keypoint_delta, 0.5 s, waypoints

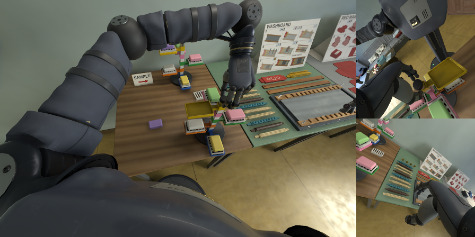R 498 278 168, 0 100 0, 6 0 100, 70, tips 15 4 125, 23 89 126, 6 89 125, -10 40 66, -22 39 60. L 165 315 284, -1 100 0, -5 0 100, 37, tips 16 -21 124, 23 -73 125, 6 -73 125, -10 -42 59, -22 -40 54. Base. Head 18 57. Camera 1377, 0 84 54, 100 0 0

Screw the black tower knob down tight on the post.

R499500500500499500500499500i500500500m500499500r500500500l500500500 L499499501448501471553501530t499500500i500500500m500500500r499501505l500501504 B500500500
